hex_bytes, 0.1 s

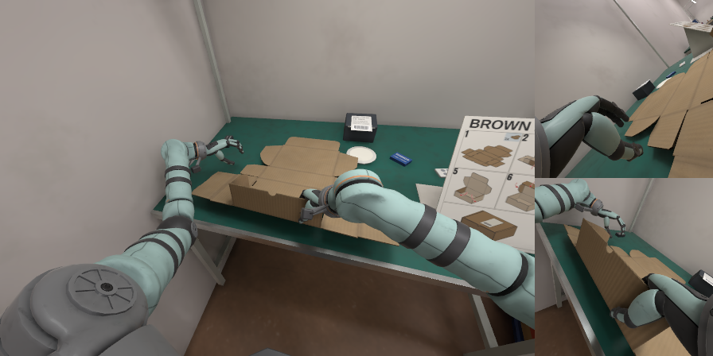R 41 440 303, -34 94 -9, -13 5 99, 3, tips 17 32 104, 17 53 103, 3 43 106. L -164 454 597, 55 82 17, -67 56 -49, 40, tips 13 -13 105, 18 -65 105, 4 -66 105. Base. Head 34 35. Camera 1311, -7 69 72, 99 11 0

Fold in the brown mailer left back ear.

8008008007EC7F77EAFFF80080080080080080080080080080080080080080080080D800800800800800800800800800800800800800800
